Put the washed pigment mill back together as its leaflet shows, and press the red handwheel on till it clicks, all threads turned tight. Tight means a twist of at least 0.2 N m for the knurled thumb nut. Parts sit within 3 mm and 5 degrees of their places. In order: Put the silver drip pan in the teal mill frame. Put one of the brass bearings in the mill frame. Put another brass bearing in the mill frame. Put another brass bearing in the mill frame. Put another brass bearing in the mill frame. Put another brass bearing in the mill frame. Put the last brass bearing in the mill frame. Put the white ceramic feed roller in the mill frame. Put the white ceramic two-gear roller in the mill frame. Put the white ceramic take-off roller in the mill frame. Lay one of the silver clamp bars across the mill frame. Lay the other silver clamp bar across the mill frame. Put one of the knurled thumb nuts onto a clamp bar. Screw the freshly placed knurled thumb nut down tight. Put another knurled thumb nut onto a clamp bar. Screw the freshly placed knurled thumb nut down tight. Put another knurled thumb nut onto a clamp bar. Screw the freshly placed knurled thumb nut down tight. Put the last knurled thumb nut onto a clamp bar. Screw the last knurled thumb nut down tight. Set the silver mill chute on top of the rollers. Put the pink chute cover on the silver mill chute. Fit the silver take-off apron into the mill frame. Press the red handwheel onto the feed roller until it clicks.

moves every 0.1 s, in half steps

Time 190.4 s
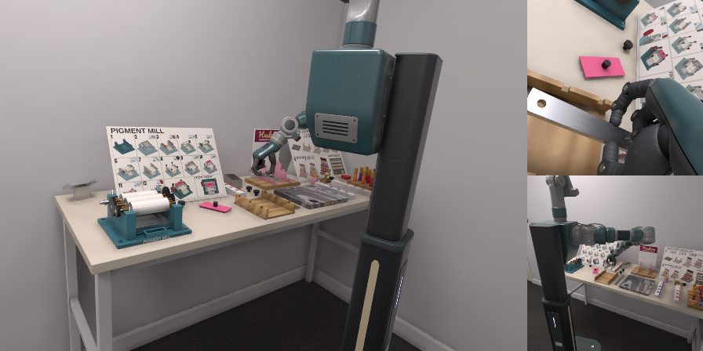C513 R504571552500600500408500460008t518530607i524562608m506545562r490543556l478542551e599489570

B510534501
B507524500
B504514500
hold
hold
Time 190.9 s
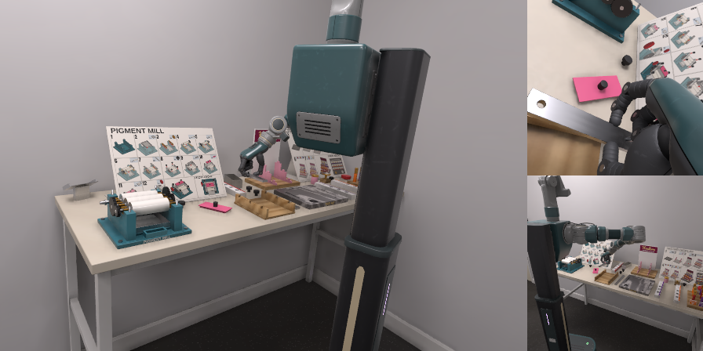C513 R495572545500600500408500460008t518530607i524562608m506545562r490543556l478542551e589489563

hold
Rt503513493i497485490
hold
hold
hold
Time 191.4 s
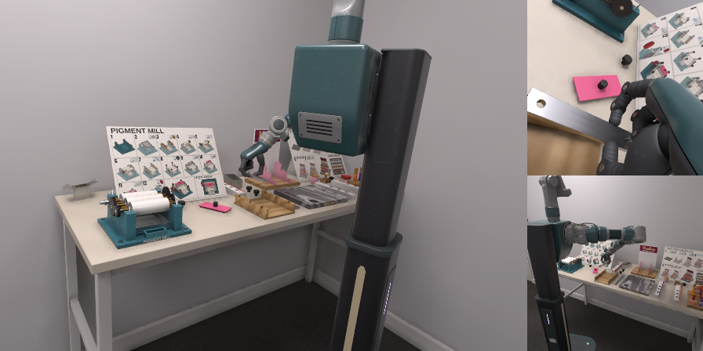C513 R495572545500600500408500460008t519530607i525562608m506545562r490543556l478542551e589489563

hold
R495490493
R488482483500498500500
R472478469500496500500
R458482455500494500500t504513493
